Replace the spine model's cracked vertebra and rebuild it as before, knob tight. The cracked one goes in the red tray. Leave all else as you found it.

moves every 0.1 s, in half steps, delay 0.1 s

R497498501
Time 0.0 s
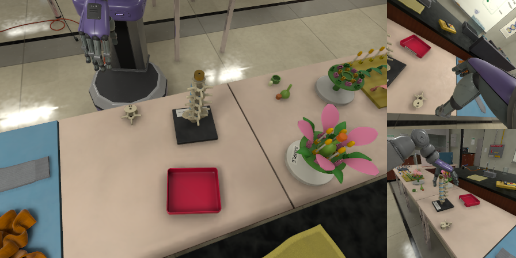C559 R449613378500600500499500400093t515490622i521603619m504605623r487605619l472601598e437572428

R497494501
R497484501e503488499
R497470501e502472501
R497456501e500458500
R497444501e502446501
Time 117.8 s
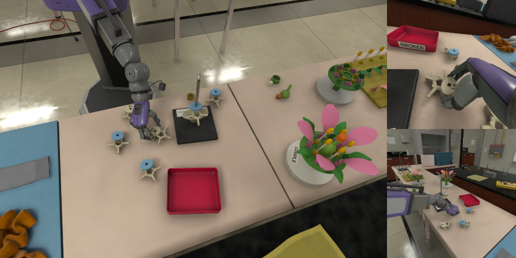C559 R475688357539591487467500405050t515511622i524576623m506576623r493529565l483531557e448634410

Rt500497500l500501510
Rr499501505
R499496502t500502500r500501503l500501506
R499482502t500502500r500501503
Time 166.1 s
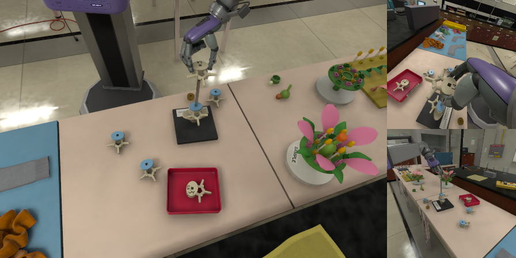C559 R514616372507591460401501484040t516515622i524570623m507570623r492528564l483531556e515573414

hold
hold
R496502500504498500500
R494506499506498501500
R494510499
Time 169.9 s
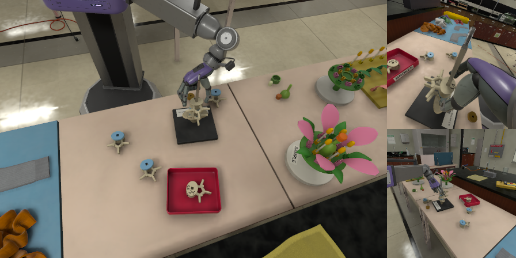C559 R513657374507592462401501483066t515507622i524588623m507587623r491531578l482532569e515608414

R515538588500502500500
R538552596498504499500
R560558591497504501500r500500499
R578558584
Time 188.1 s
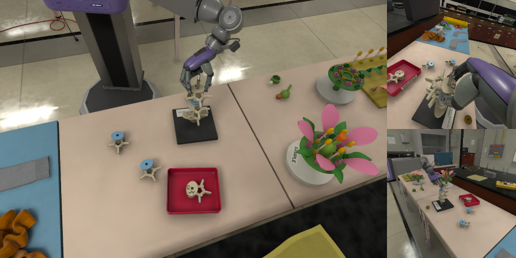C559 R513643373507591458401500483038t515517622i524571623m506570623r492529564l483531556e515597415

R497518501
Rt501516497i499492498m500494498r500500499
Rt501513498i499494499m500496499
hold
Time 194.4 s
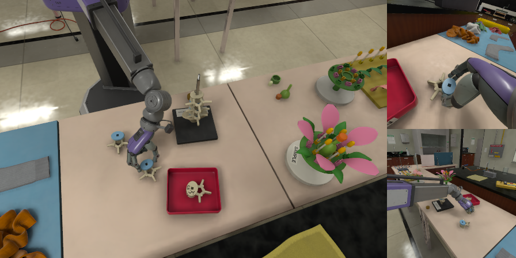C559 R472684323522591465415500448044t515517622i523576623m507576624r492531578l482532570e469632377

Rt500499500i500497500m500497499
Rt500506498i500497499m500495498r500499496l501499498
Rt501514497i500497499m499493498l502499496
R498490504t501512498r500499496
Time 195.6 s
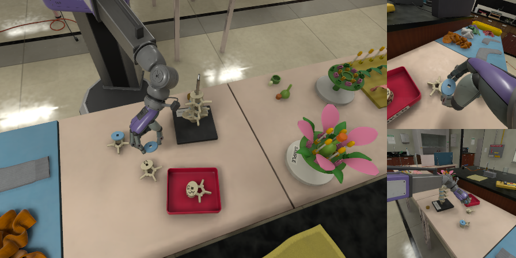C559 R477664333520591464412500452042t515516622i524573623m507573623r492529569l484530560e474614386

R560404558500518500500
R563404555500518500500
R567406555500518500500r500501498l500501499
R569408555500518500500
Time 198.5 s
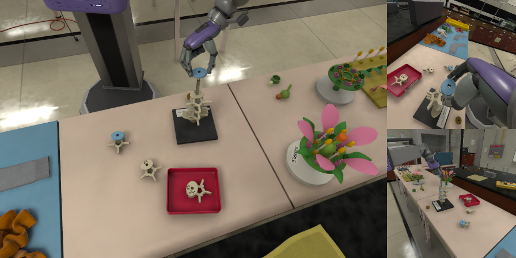C559 R513621372509593465402501479042t515516622i524573623m507573623r492529564l483531556e514576413

R497562501
R499574502
R499576502
R499568502
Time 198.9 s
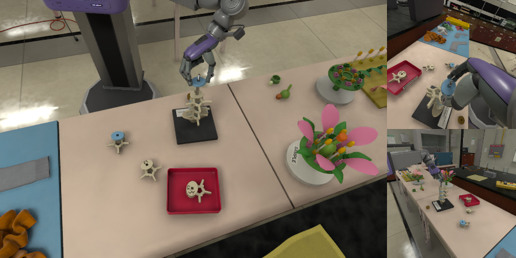C559 R513632372508593465402501480042t515516622i524573623m507573623r492529564l483531556e514586413

R497550501
R497532501
R497514501
hold
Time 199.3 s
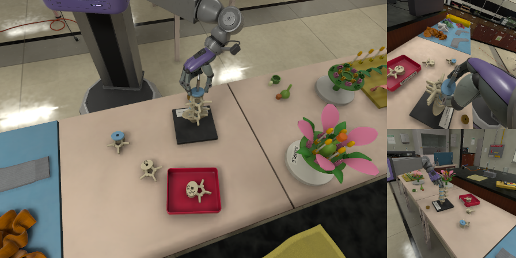C559 R513643372508593465402501480042t515516622i524573623m507573623r492529564l483531556e514596413

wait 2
Rt500506499i500497500m500496499r500500499
Rt500501500i500501500m500501500r500500501
Rt500499500r499500500
Rr500500499
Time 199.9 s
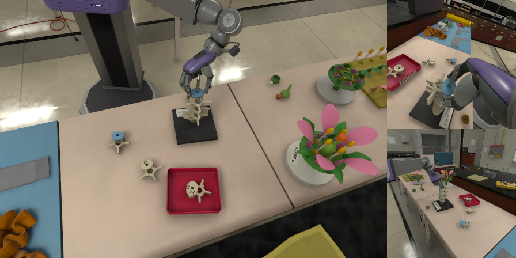C559 R513643372509593465402501480043t515515622i524573623m507574623r492529565l483531556e514596413

Rt500499500i500501500m500501500r500500499
Rt500499500
Rt500495500i500505500m500505500r500500501l500500501
Rt500493500i500510500m500510500r500500503l500500502
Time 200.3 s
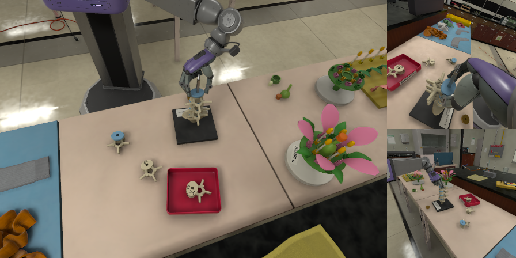C559 R513643372509593465402501480046t515514622i524575623m507575623r492529565l483531556e514596413

Ri500510500m500510500r500499506l500500508
Rt500498500r499502509l500499508
Rt500501500i500503500l500501509
Rr500502505
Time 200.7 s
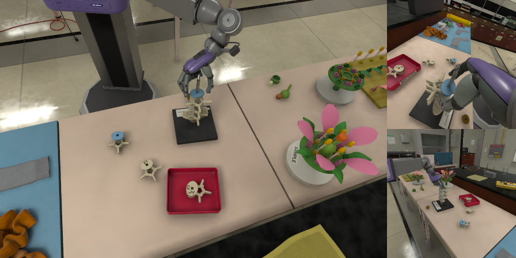C559 R513643372509593465402501480063t515508622i524585623m507586623r492529573l483530564e514596413

R497494507r500501503l500502505
R494486517r500501502l500501502
R479474528500498500500l500501502
R457464531500496500500r500500501l500501502
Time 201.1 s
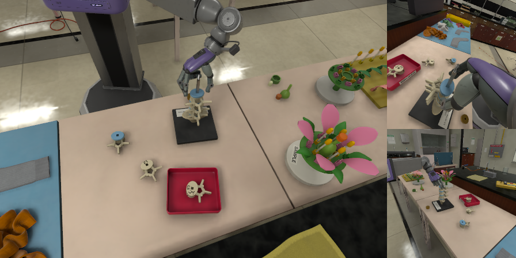C559 R513642374509593465402501480062t515509622i524586623m507586623r491531577l482532568e514595414

R431468522500492500500
R410482501498488499500
R398504474498486499500l500500501
R400526450498486499500
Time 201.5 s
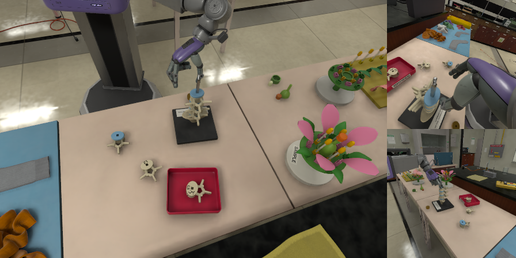C559 R502637377510593465403501475062t515509622i524586623m507586623r491531578l482533570e501591419

R410546431497484501500
R426562421496484500500
R439572411496482500500
R452580408496484498500
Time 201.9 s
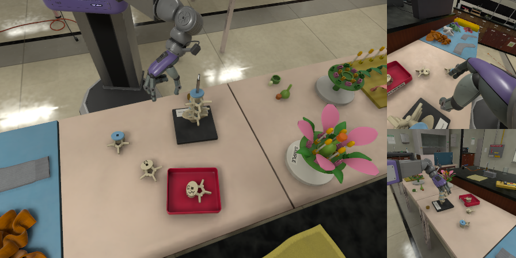C559 R486644366514593465406501465062t515509622i524586623m507586623r491531579l482532570e484597412

R461582406497484501500
R469580405497484501500
R471580404496484500500
R472580402496484498500
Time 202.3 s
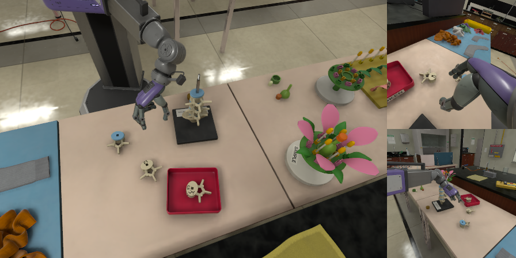C559 R478660348518592465411501455062t515509622i524586623m507586623r491531579l482532570e475610399

R475576405496486498500
R476570408498490499500
R479560425498494499500
R483546446
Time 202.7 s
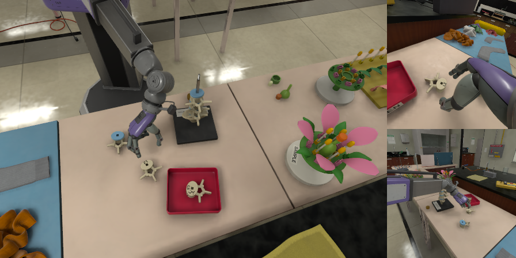C559 R473674331522591466415500447062t515509622i524586623m507586623r491531579l482532570e469623385

R490528469
hold
hold
hold
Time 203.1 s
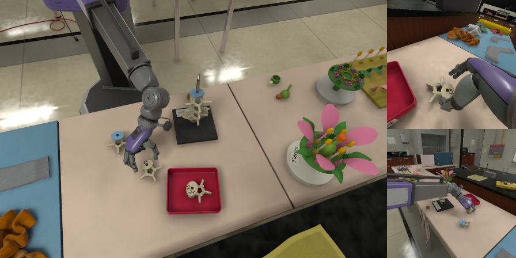C559 R471681323522591466416500446062t515509622i524586623m507586623r491531579l482532570e467629377

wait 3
R499498502
hold
hold
R499506502
R498516504500498500500
R500526504
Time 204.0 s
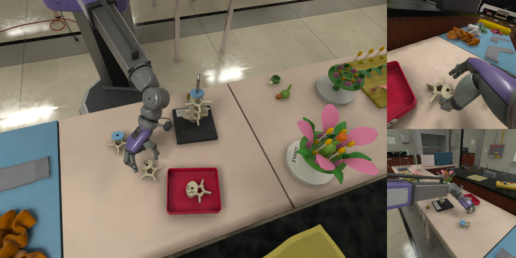C559 R471681323522591466416500446062t515509622i524586623m507586623r491531579l482532570e467630378

R500528504
R501526503
R499522502
R499514502
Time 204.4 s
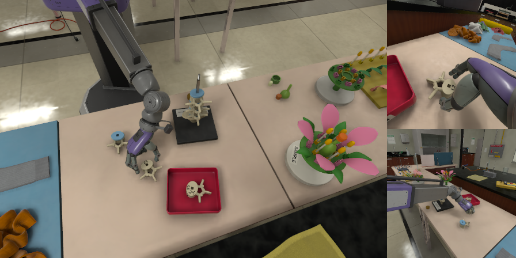C559 R472687323522591466416500446062t515509622i524586623m507586623r491531579l482532570e468634378

hold
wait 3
Rt500502500i500498500m499498500
Rt500505500i500495500m499495500
Rt500509500i500492500m500491500
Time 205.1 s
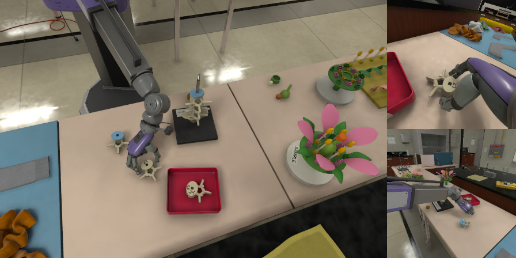C559 R472689324522591466416500446059t515510622i524584623m506584623r491531579l482532570e468636378

Rt500511500i500490500m500489500
Ri500489500m500489500
Rt500506500i500488500m500489500
Rt499497500i500494500m500499500
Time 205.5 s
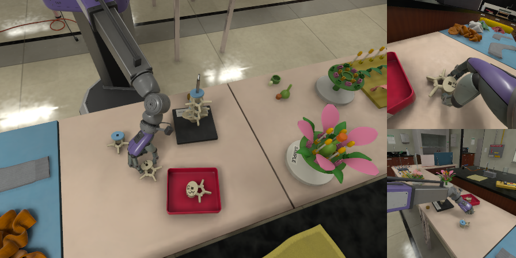C559 R472689324522591466416500446039t516519622i524574623m506573623r491531579l482532570e468636378

Rt500498499i499499500m500498499r500500499
Rt501508498i499498499m500497498r500499496l501499498
Rt502517496i499495499m500492497l501499496
R497496501i499494499r500499496l502499496
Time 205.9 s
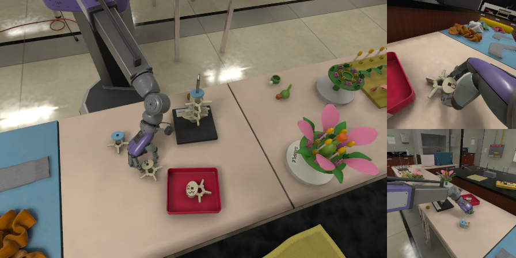C559 R472689324522591466416500446038t515518622i523571623m506571623r492531577l482532569e468636378

R499484502t501518496i499490498m500488497r500499496l502500496
R498468504i499489498r500499496l502500496
R503444512r500499496l501499496
R508424521i499491499r500499496l501499496
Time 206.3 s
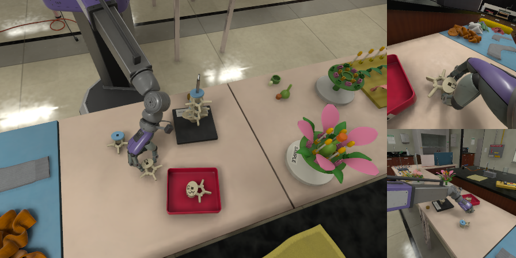C559 R472685324522591466416500446036t516519622i524570623m507570623r492530573l484531564e468634378

R518406537500504500500r500499496l500499496
R524402548500510500500
R534400555500514500500r500499496l500500498
R540402558500516500500
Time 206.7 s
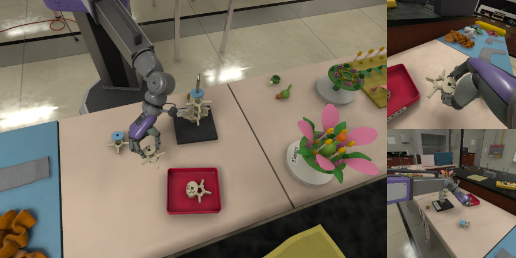C559 R475669331521591465414500449036t516518622i524570623m507570623r492529569l483530559e471621384

R546404558500516500500r500500496l500501499
R549406557500518500500
R551406556500518500500
R554406555500518500500r500500497l501500500
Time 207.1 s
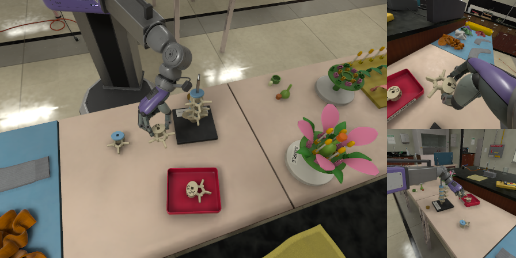C559 R484651341517591463409500458036t516518622i524570623m507570623r492528566l483531557e480605392

R557408554500518500500
R559410555500518500500
R562412557500518500500
R564414557500516500500
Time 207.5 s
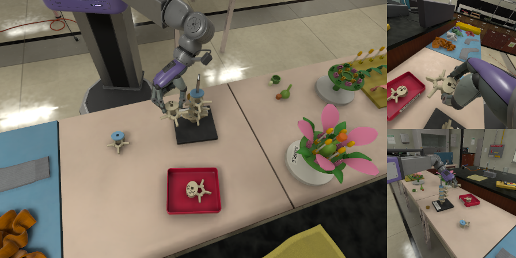C559 R495634352512591461405500469036t516518622i524570623m507570623r492528565l483531556e493591398

R565420560500516500500
R565426565501516498500
R562442567501514498500
R554460566500510500500
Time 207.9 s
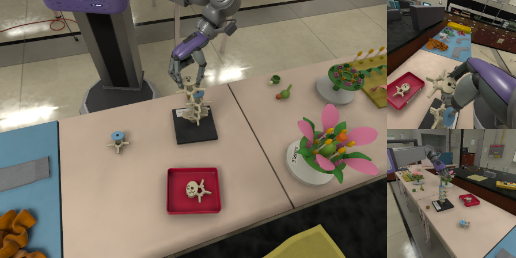C559 R507619363509591460402500479036t516518622i524570623m507570623r492528565l483531556e507578406

R537482554
R520500538
R506506520
hold
